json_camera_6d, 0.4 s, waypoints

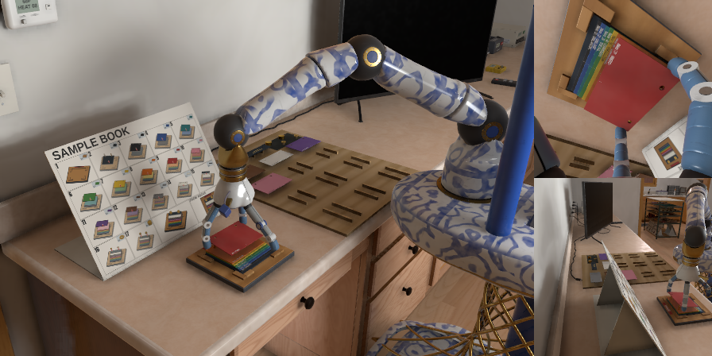R -71 129 1233, 1 89 45, -78 -28 56, 142, tips 0 -112 126, 59 31 149, -63 32 149. Base. Camera 1492, 1 -89 -45
{"arm": {"position": [-0.071, 0.129, 1.233], "rotation": [-0.624, 0.357, -0.695, -0.781, -0.278, 0.559], "gripper": 0.142, "thumb": [0.000, -0.112, 0.126], "index": [0.059, 0.031, 0.149], "middle": [-0.063, 0.032, 0.149]}, "base": [0.000, 0.000, 0.000]}

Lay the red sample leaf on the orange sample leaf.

{"arm": {"position": [-0.071, 0.130, 1.234], "rotation": [-0.625, 0.357, -0.695, -0.781, -0.279, 0.559], "gripper": 0.135, "thumb": [0.000, -0.112, 0.127], "index": [0.043, 0.028, 0.151], "middle": [-0.047, 0.030, 0.151]}, "base": [0.000, 0.000, 0.000]}
